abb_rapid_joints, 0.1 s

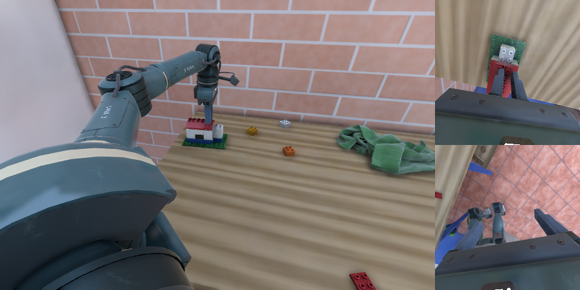R joints 130 68 -93 116 -60 113 -127, 330 -301 278, 0 0 -100, 0 -100 0, 110. L joints 93 70 -87 51 -93 95 -64, 451 629 100, 0 0 -100, -70 -71 0, 16. Torso joints 300. Base. Head 54 34. Camera 81 71 446, 49 67 -57, 81 -59 0
T_ROB_R: MoveAbsJ [129.9,68.2,-93.5,115.9,-60.4,112.9,-126.6], vmax, fine, tool0;
T_ROB_R: g_MoveTo 110.0;
T_ROB_L: MoveAbsJ [93.0,69.8,-87.1,50.9,-92.7,95.3,-63.7], vmax, fine, tool0;
T_ROB_L: g_MoveTo 16.3;
Set_torso [300.0];
Set_base [0.0,0.0,0.0];
Set_head [53.9,34.4];

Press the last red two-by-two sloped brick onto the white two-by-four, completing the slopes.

T_ROB_L: MoveAbsJ [93.6,69.7,-86.9,50.7,-93.0,96.0,-63.8], vmax, fine, tool0;
